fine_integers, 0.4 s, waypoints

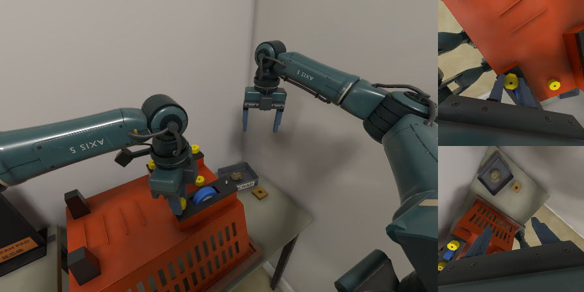R 517 -401 367, 0 1 -100, -54 -84 0, 83. L 398 -95 316, -1 0 -100, 80 -59 -1, 27. Base. Camera 107 -42 663, 73 -38 -57, -46 -89 0
51682,-40078,36731,-30073,8881,74,8313,39788,-9498,31591,-28018,-14149,91,2683,0,0,0

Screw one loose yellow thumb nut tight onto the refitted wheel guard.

51661,-39989,36739,-30079,8882,73,8377,39860,-9308,31589,-31442,-704,-63,2378,-10,-15,-1
